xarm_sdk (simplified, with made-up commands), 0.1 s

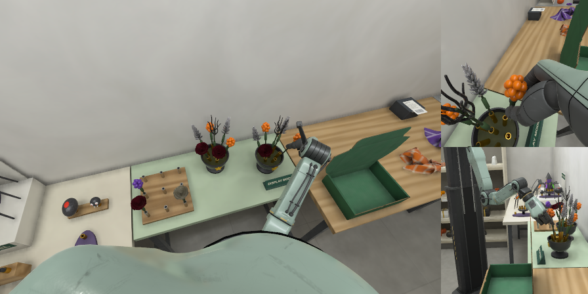R 719 75 223, 20 60 -77, 80 -56 -23, 0, tips 20 42 149, 22 69 150, 8 53 78, -14 51 69. Base. Head 33 53. Camera 93 40 936, 50 33 -80, 55 -84 0
arm.set_servo_cartesian([718.7, 75.3, 222.6, -163.5, -36.5, 44.8])
arm.set_gripper_position(0)
arm.move_thumb(19.7, 42.5, 148.6)
arm.move_index(21.9, 69.0, 149.9)
arm.move_middle(8.4, 53.3, 78.3)
arm.move_ring(-13.5, 50.8, 69.4)
base.move(0.0, 0.0, 0.0)
head.move(33.1, 53.0)

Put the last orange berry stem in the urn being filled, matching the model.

arm.set_servo_cartesian([734.2, 82.7, 218.5, -163.7, -36.7, 44.4])
arm.move_thumb(21.7, 48.5, 146.6)
arm.move_index(22.6, 63.6, 148.5)
arm.move_middle(8.4, 52.8, 78.5)
arm.move_ring(-13.5, 50.4, 69.6)
base.move(0.3, 0.0, 0.0)
